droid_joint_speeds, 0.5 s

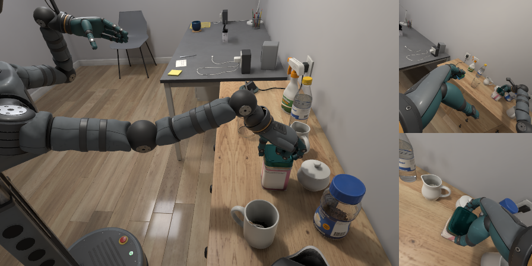R joints 66 21 30 46 -18 -73 12, 598 -488 120, 12 11 -99, 68 -74 0, 76, tips 15 3 124, 24 94 125, 6 94 125, -10 43 56, -22 42 51. L joints 60 35 -8 133 69 -94 93, 401 63 382, 16 -86 -49, -99 -15 -6, 96, tips 15 12 123, 21 -106 124, 4 -106 125, -13 -107 122, -28 -104 102. Torso joints 683. Camera 137 -755 590, 47 64 -61, 77 -63 -7

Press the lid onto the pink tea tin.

[-0.04, 0.00, 0.01, -0.02, 0.01, 0.06, 0.01, 0.36, 0.000, 0.000, 0.000, 0.000, 0.000, 0.000, 0.000, 0.000, 0.000, 0.000, 0.000, 0.000, 0.000, 0.000, 0.000, 0.00, 0.00, 0.00, 0.00, 0.00, 0.00, 0.00, 0.00, 0.000, 0.000, 0.000, 0.000, 0.000, 0.000, 0.000, 0.000, 0.000, 0.000, 0.000, 0.000, 0.000, 0.000, 0.000, 0.000]
